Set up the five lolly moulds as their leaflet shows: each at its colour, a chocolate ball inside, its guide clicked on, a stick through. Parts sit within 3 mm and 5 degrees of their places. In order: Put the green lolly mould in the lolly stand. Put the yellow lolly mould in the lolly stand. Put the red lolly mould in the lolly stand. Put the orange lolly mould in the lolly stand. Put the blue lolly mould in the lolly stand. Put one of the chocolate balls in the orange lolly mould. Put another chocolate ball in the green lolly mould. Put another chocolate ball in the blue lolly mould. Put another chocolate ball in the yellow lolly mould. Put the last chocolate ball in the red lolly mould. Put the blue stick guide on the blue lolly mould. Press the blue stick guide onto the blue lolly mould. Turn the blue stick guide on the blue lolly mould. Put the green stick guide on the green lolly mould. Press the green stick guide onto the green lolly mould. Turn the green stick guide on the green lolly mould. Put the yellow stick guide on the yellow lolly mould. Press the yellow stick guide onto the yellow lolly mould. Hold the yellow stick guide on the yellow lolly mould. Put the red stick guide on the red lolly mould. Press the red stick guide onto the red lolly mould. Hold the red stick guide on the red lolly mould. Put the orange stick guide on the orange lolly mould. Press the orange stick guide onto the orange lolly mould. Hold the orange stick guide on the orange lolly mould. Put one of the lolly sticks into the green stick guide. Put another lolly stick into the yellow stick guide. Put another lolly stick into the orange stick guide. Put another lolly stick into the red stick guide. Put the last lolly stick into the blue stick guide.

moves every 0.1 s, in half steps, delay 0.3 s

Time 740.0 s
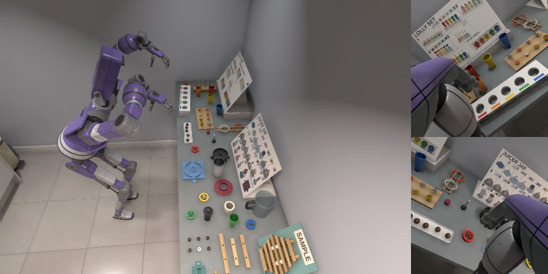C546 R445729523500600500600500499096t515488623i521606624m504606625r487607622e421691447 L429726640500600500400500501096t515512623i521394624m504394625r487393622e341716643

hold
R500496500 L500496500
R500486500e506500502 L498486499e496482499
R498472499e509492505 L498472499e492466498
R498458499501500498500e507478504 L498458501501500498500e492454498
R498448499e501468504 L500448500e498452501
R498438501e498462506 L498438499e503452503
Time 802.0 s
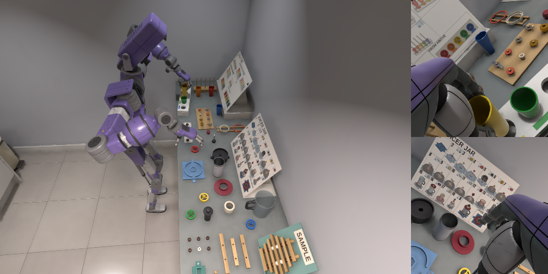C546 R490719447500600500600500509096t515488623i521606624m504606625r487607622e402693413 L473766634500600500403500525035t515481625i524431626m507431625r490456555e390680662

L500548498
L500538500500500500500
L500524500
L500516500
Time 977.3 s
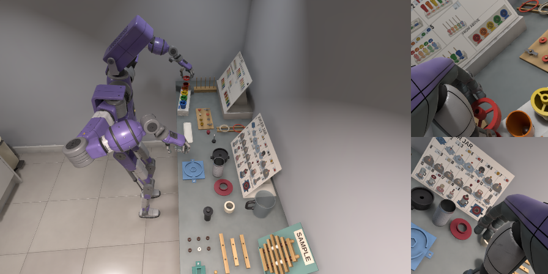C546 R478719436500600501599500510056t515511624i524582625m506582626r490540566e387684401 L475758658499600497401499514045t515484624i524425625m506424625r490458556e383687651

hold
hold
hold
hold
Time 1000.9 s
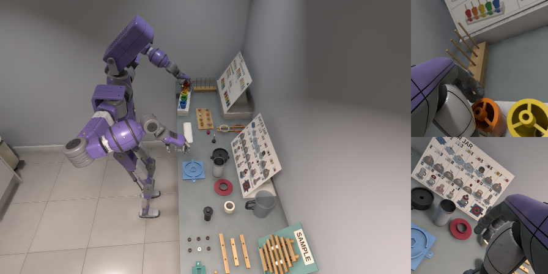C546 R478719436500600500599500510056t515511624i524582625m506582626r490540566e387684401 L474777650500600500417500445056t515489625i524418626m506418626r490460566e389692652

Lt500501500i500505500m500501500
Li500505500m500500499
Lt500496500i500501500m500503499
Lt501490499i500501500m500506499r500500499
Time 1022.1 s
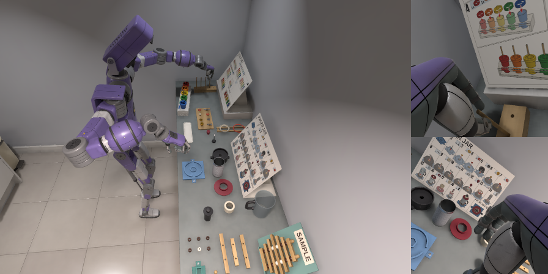C546 R478719436500600500599500510056t515511624i524582625m506582626r490540566e387684401 L522770677506600506430509429004t515468624i516440626m506456574r490460566e431707638

Lt500499500i500502500
Lt500498499i500501499m500500499r500500499
L500496500m500500498r500500498
L500490500
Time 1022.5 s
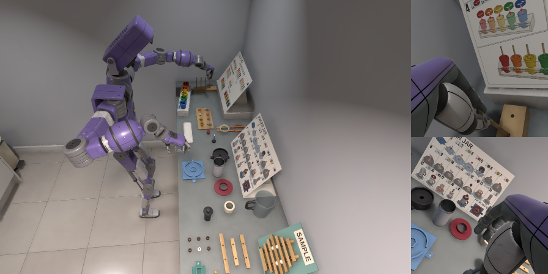C546 R478719436500600500599500510056t515511624i524582625m506582626r490540566e387684401 L522770677506600506430509429000t515464625i517446626m506456574r490460566e431707638

L500484500
L500484500
L500488500
hold
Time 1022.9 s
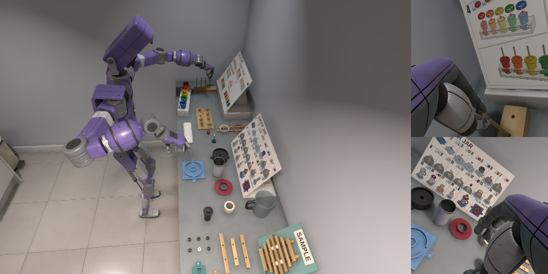C546 R478719436500600500599500510056t515511624i524582625m506582626r490540566e387684401 L522769677506600506430509429000t515463624i516445626m506456572r490460564e430707639

hold
hold
L500472500
L496444496
L481432470500506500500
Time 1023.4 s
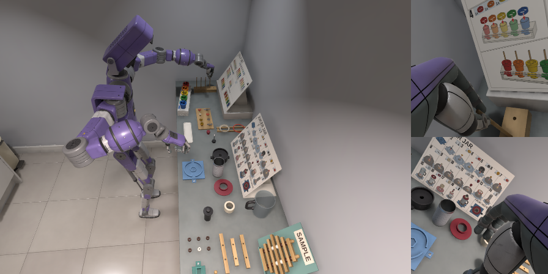C546 R478719436500600500599500510056t515511624i524582625m506582626r490540566e387684401 L522767676506600506430509429000t515463624i516445626m506456572r490460564e430706639

L461444437500514500500
L443456421500516500500
L429464417498516500500
L416472424498516502500
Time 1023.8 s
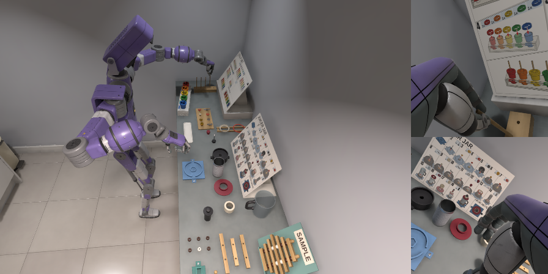C546 R478719436500600500599500510056t515511624i524582625m506582626r490540566e387684401 L521758674506600506429509430000t515463624i516445626m506456572r490460564e426702642

L407470433498518502500
L406466439498518502500
L404462439498516502500
L409460437498516502500
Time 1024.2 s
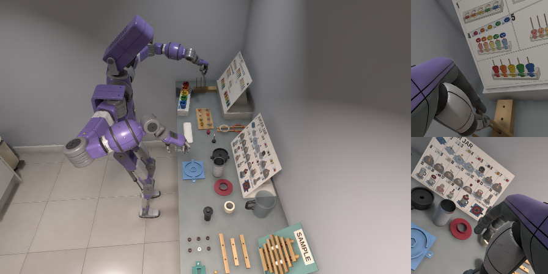C546 R478719436500600501599500510056t515511624i524582625m506582626r490540566e387684401 L507750659508600506422510439000t515463624i516445626m506456572r490460564e409697649

L415462436498516502500
L424468439498514502500
L438478447498512502500e444484494
L454494459498510502500
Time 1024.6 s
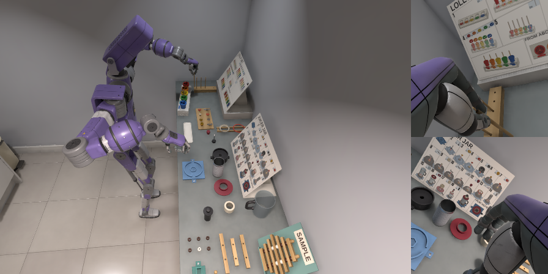C546 R478719436500600501599500510056t515511624i524582625m506582626r490540566e387684401 L488742647508600505415509448000t515463624i516445626m506456572r490460564e391690652

L469508470498508500500
L483512486
L495506493498502500500
hold
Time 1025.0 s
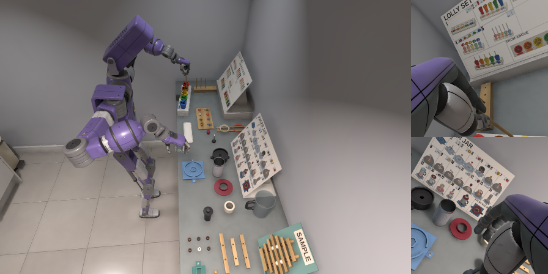C546 R478719436500600501599500510056t515511624i524582625m506582626r490540566e387684401 L475737636508600504411509455000t515463624i516445626m506456572r490460564e379685651

hold
L502506500499500506500
L504514500499500508500
L504520500499500506500
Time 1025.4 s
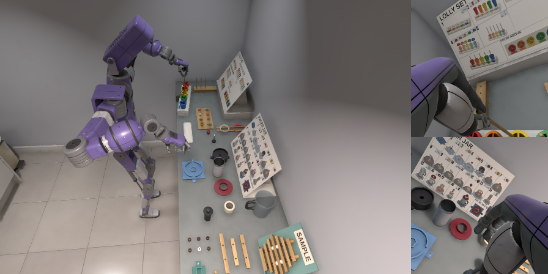C546 R478719436500600500599500510056t515511624i524582625m506582626r490540566e387684401 L473739634509600503410509457000t515463624i516445626m506456572r490460564e377685650

L502522500
hold
hold
L500500500
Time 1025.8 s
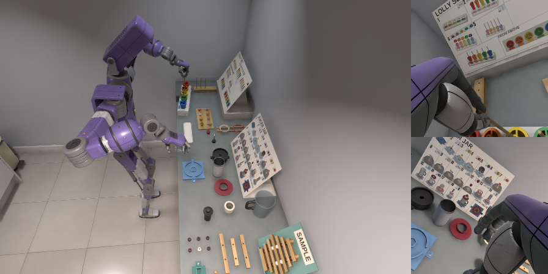C546 R478719436500600500599500510056t515511624i524582625m506582626r490540566e387684401 L474742634505600502410505457000t515463624i516445626m506456572r490460564e379686651

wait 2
L500504500
L500506500
L500508500
L500508500
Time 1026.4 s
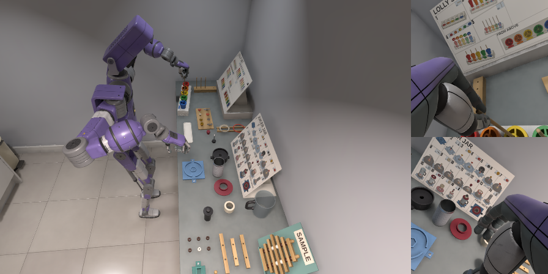C546 R478719436500600500599500510056t515511624i524582625m506582626r490540566e387684401 L474743634505600502410505457000t515463624i516445626m506456572r490460564e379686651

hold
hold
hold
L500516500
